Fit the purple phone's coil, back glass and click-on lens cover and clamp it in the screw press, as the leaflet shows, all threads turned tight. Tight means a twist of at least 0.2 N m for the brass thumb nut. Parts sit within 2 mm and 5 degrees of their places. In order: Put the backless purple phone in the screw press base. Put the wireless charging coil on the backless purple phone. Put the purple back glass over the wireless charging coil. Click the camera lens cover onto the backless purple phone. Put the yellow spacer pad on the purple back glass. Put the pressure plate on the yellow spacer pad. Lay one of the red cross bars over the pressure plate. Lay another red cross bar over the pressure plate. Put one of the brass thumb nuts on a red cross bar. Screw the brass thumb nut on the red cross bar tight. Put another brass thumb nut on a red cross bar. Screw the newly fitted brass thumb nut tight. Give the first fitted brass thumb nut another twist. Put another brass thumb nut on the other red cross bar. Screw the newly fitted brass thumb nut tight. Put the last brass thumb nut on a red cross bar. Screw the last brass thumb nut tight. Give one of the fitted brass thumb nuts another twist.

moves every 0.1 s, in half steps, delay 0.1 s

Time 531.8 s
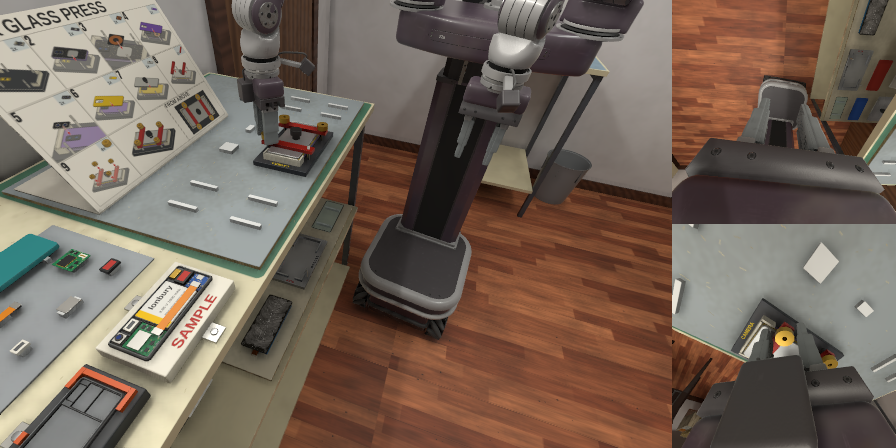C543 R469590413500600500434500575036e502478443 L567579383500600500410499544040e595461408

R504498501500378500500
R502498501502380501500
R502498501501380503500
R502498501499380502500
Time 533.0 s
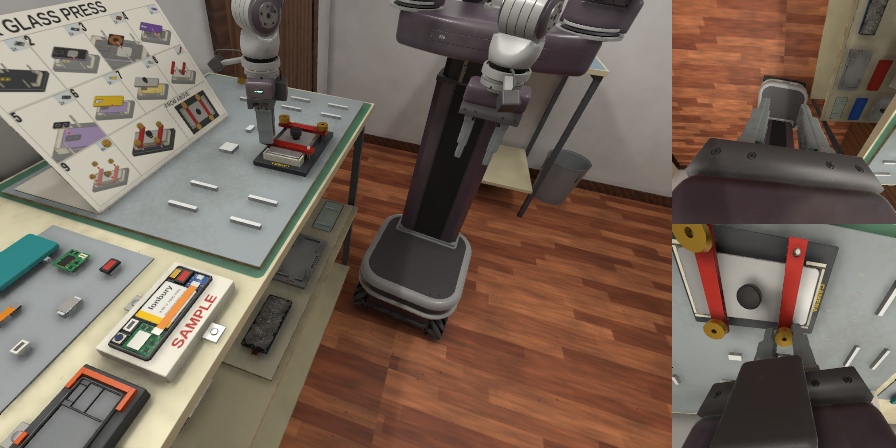C543 R470590413500600500503500400025e502479443 L567579383500600500410499544040e595461408

R502496501500612500500
R504496501498622499500
R504496501498624499500
R504496501498622499500
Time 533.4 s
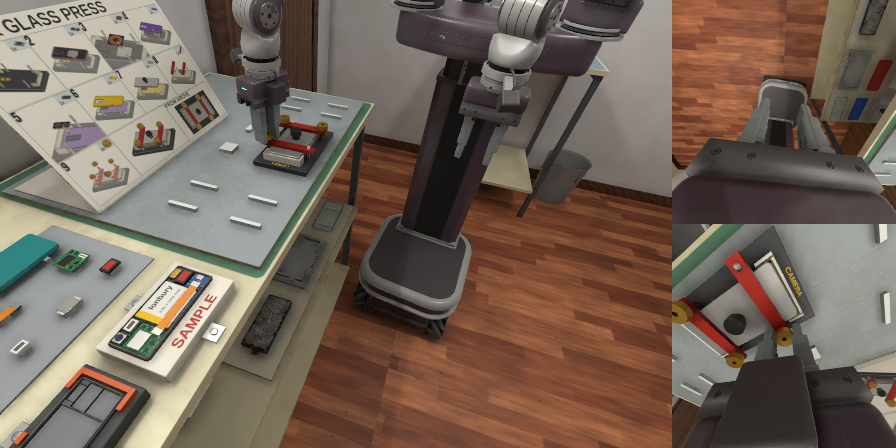C543 R469590413500600500431500428025e502478443 L567579383500600501410499544040e595461408

R504496501498622499500
R504496501498622499500
R504496501498620499500
R504496501499622497500
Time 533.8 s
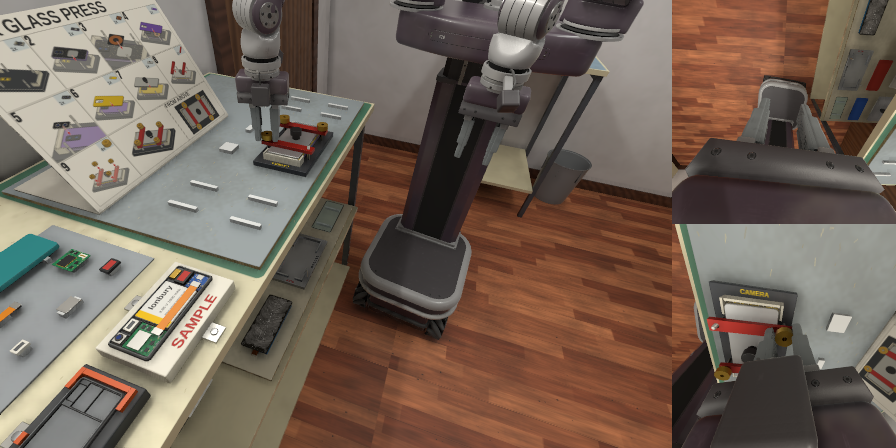C543 R469590413500600500402500521025e502478443 L567579383500600500410499544040e595461408

R504496501499622497500
R504496501498622499500
R504496501498620499500
R504496501499620497500
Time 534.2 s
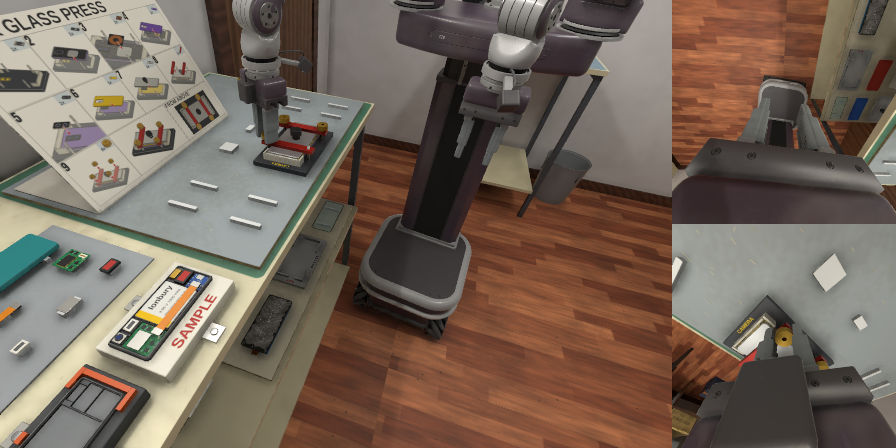C543 R469590413499600500455500589025e502478443 L567579383500600500410499544040e595461408

R504496501499622497500
R504496501498622499500
R504496501498620499500
R504496501498620499500
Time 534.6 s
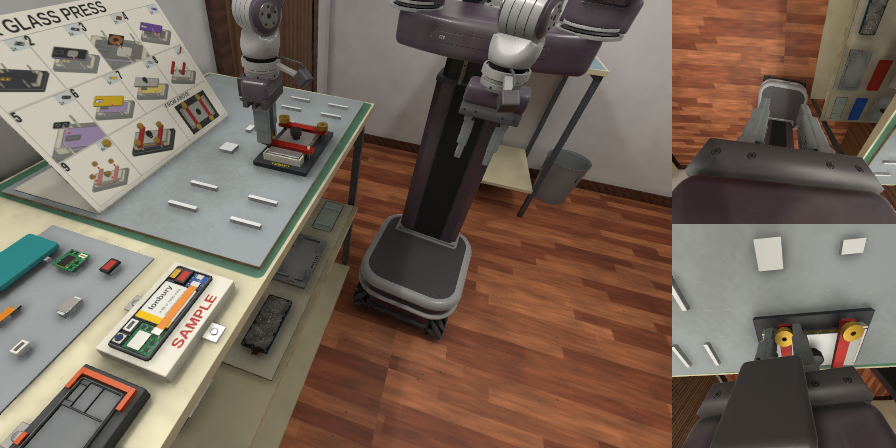C543 R469590413500600500531500595025e502478443 L567579383500600500410499544040e595461408

R504496501498622499500
R504496500498622499500
R504496500498622499500
R504496500500620500500
